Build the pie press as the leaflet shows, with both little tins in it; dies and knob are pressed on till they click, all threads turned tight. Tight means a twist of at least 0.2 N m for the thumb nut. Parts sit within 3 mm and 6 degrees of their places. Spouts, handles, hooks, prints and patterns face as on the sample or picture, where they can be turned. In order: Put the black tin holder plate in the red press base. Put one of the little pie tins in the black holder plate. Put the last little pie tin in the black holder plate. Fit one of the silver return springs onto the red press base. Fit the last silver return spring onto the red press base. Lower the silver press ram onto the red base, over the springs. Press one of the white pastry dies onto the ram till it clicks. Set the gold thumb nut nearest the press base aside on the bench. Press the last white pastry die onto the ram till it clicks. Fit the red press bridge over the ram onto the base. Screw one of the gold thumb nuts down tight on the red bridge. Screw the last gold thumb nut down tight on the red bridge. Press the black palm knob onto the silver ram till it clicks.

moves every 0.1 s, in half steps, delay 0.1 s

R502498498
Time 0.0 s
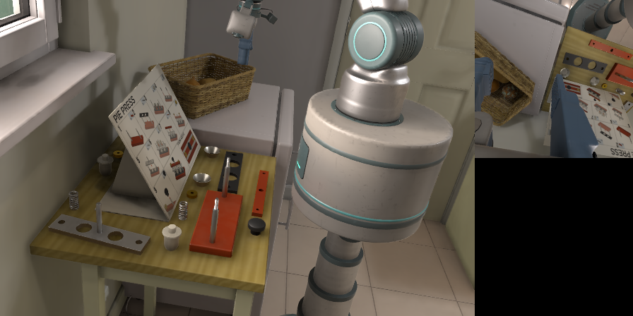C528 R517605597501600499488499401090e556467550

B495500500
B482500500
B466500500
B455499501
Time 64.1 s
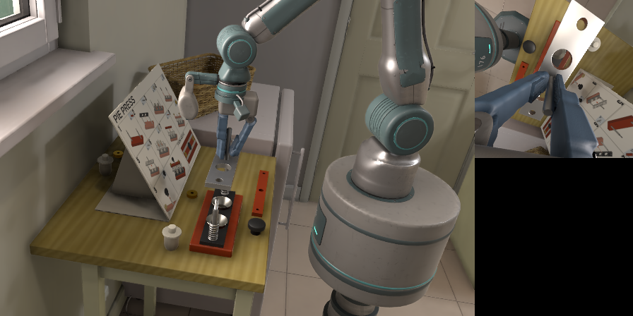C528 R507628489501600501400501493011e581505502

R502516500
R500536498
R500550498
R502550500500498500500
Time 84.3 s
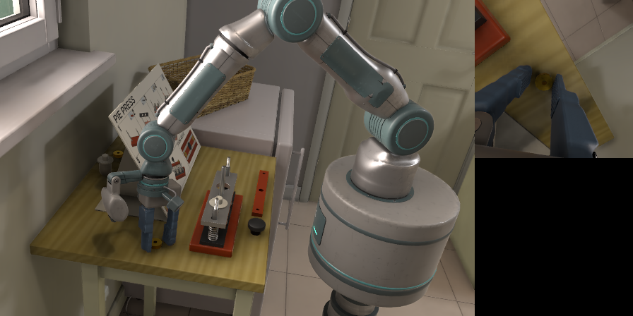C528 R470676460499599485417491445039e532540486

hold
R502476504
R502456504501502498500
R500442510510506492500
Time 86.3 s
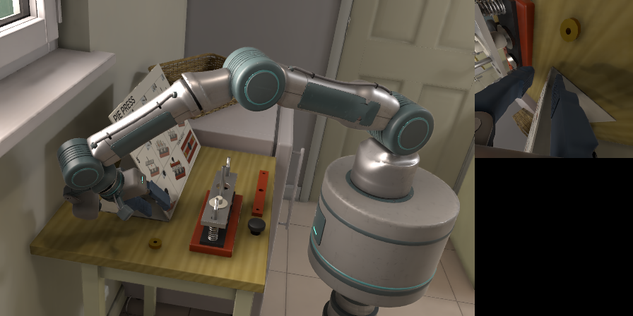C528 R468665481547571552414551508035e518573475

R503504503
hold
R504498501500500500500
R503498507
R505498526
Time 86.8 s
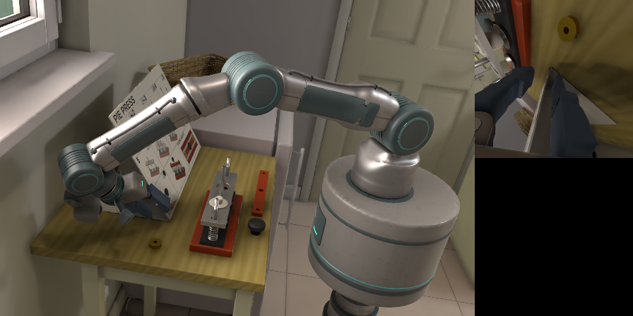C528 R468666481548570553415551509035e517575475

R508498549
R511498564
R511498562
R513496544
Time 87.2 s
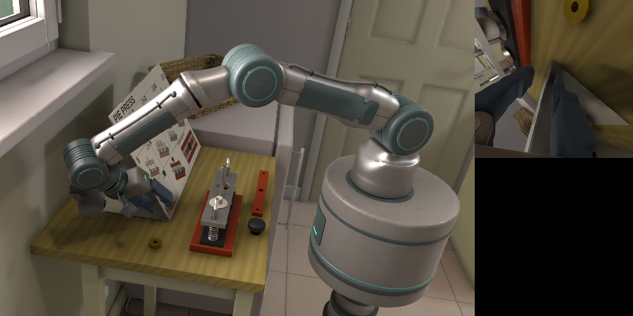C528 R469666489548570553415551509035e517572479

R513492523
R512490509
R512490503
R508492502
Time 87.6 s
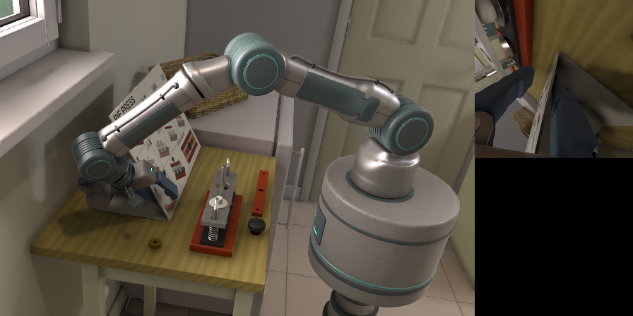C528 R471666495548570553415551509035e518567482

hold
hold
R504498501500500500465
hold
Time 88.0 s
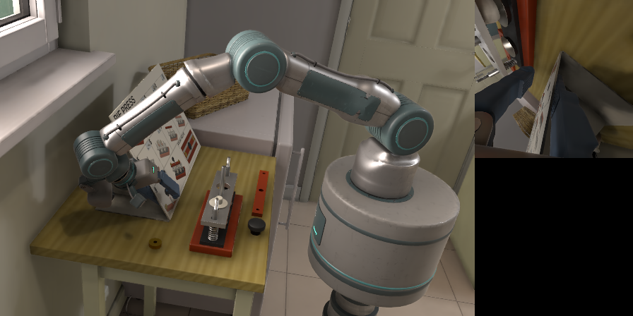C528 R472665495548570553415551509035e518566482

hold
R502498502
hold
hold
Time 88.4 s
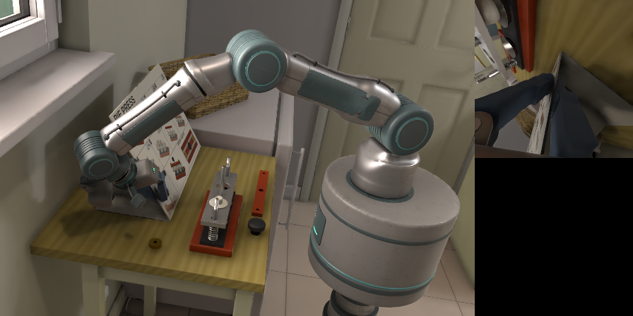C528 R472665495548570553414551510002e518566482

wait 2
R512498501
R525498499498502500500
R533498497
R533498497498506500500
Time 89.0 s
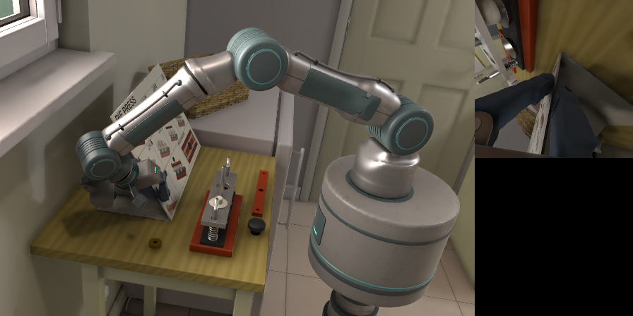C528 R474665495547570553414551509002e519564482

R531498496
R531498498498508498500
R529498498
R525498499
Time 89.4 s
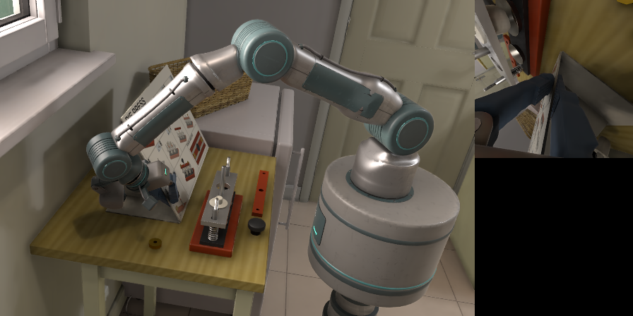C528 R480665494548570552414551511002e521560481

R516498499
hold
hold
R504498503498504500529
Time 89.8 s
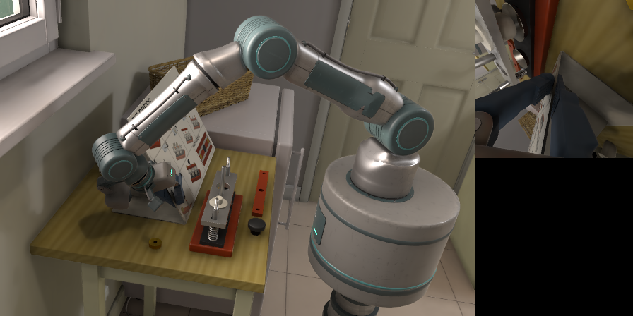C528 R483665494549570551415551512002e522558481

hold
hold
hold
R500498502
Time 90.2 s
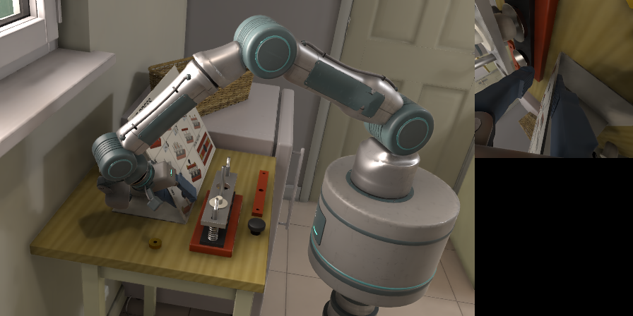C528 R483665494550571551415551513035e522558482

R496502501
R488504496
R486504473
R488502451
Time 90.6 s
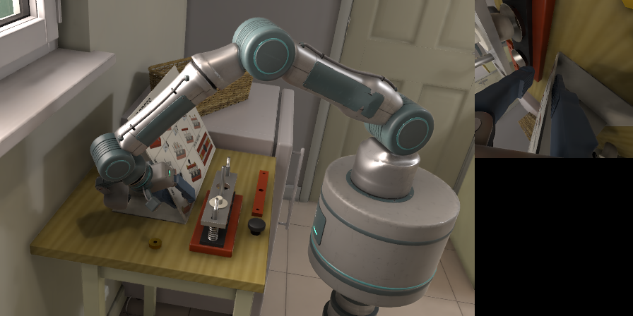C528 R482666493550571550415551513035e521560482

R490500438
R489500441
R494500463
R498498488500500500500
